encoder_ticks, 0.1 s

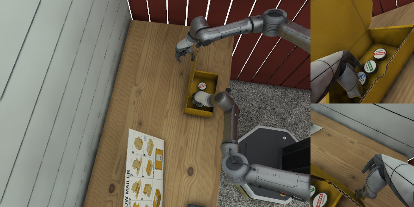R joints 43 54 -40 81 71 -66 27, 705 -374 124, -28 24 -93, 96 8 -27, 36, tips 13 15 134, 16 87 136, 7 47 80, -11 44 71. L joints 64 8 -95 80 24 -60 88, 591 -180 18, 1 0 -100, -93 37 -1, 46, tips 12 -7 133, 16 -93 135, 7 -47 77, -11 -44 69. Torso joints 782. Base. Camera 659 328 1388, 13 -31 -94, -98 -18 -7
2536,2660,1595,2964,2851,1296,2357,36,13,15,134,16,87,136,7,47,80,-11,44,71,2779,2137,967,2956,2315,1360,3051,46,12,-7,133,16,-93,135,7,-47,77,-11,-44,69,782,0,0,2048

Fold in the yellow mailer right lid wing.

2453,2698,1638,3066,2828,1374,2391,37,13,14,134,16,88,136,7,47,79,-11,44,71,2769,2131,960,2941,2306,1367,3058,43,12,-10,133,16,-92,135,7,-47,77,-11,-44,69,781,0,0,2048
